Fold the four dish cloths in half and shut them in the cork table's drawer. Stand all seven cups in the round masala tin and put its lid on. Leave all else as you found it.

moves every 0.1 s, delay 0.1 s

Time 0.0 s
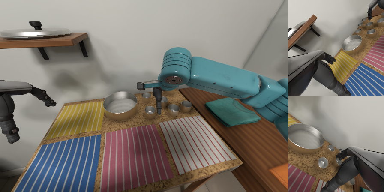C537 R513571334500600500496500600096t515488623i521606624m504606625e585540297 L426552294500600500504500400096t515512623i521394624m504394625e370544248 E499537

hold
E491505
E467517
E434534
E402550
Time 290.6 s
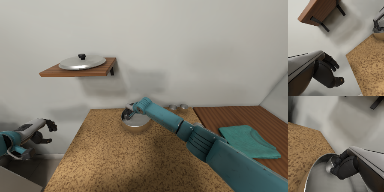C535 R474625368483598509447483583000t516541623i519556625m504556624e549579296 L398598314494595530519530406031t515476624i521430626m504430625e365539218 E497535

Rt500498500i499502500m500502500
Rt500495500i499504500m500505500
Rt499491501i500508500m500507501
Ri502506500m500505501
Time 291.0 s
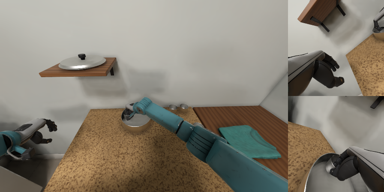C535 R474625368483598509447484583007t516537623i518559625m504560624e549579296 L398598314494595530519530406031t515476624i521430626m504430625e365539218 E497535

Rt499494501i502504501m500503501
R500498500
R500488500
R501478500i501500500e506490506
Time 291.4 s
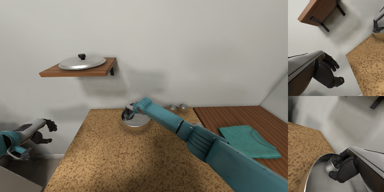C535 R474624368483598509447484583019t515530624i520564626m504564625e549579296 L398598314494595530519530406031t515476624i521430626m504430625e365539218 E497535

R503475500
R507478500
R514485501499502499500i500501500m500501500
R521490502499504498500
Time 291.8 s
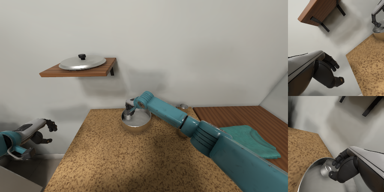C535 R476615368483598509447484583019t515530624i521564625m504564625e553576298 L398598314494595530519530406031t515476624i521430626m504430625e365539218 E497535

R527495502500505498500
R530498501500505498500
R532500501499505498500
R532499502499505498500
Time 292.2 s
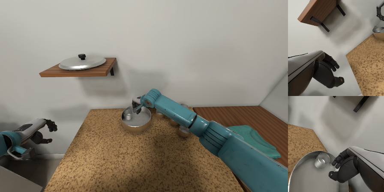C535 R488613369487599509453486587020t515530624i521565625m504565625e561577298 L398598314494595530519530406031t515476624i521430626m504430625e365539218 E497535

R532499502499505497500
R532500502500505497500
R532500502500505498500e522499497
R532500502499505498500e522498497
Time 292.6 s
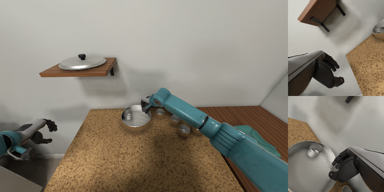C535 R502613370491599510459487590020t515530624i521565625m504565625e570577297 L398598314494595530519530406031t515476624i521430626m504430625e365539218 E497535

R532499502499505498500e520498497
R531500502499505498500e519499496
R529501502500505497500
R527503501500505497500
